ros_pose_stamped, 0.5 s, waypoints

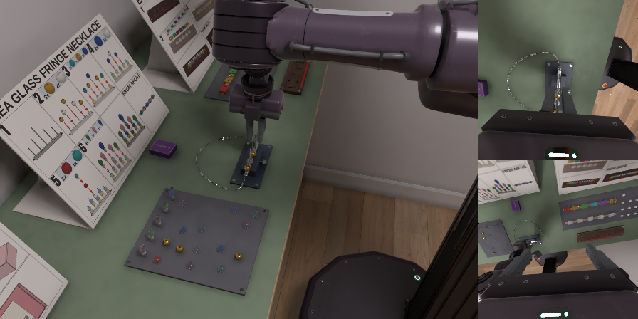R 539 -166 361, 0 0 -100, 0 -100 0, 110. L 440 9 66, 0 0 -100, -100 -9 0, 13. Camera 206 757 724, 25 -68 -68, -94 -35 1
right_pose: {position: {x: 0.5391, y: -0.1661, z: 0.3605}, orientation: {x: 1.000, y: 0.000, z: -0.001, w: 0.000}}
right_gripper: {position: 0.1100}
left_pose: {position: {x: 0.4399, y: 0.0095, z: 0.0663}, orientation: {x: 0.737, y: -0.676, z: -0.002, w: 0.000}}
left_gripper: {position: 0.0133}

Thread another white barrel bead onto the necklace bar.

right_pose: {position: {x: 0.5393, y: -0.1660, z: 0.3604}, orientation: {x: 1.000, y: -0.001, z: -0.001, w: 0.000}}
left_pose: {position: {x: 0.4397, y: 0.0095, z: 0.0392}, orientation: {x: 0.737, y: -0.676, z: 0.000, w: 0.002}}
left_gripper: {position: 0.0283}
